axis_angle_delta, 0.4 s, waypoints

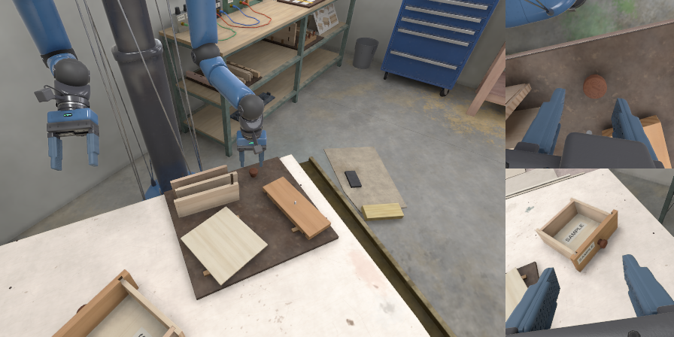R 422 -228 1047, 79 -21 -58, -26 -97 0, 70. L 361 248 813, 0 0 -100, 38 92 0, 54. Base. Camera 1039 -53 1511, -65 29 -70, 41 91 0

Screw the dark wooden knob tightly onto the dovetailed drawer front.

right position: 0.0 0.0 0.0
left position: 0.0 0.8 -5.3; rotation: -0.16 -0.29 0.94 1.4
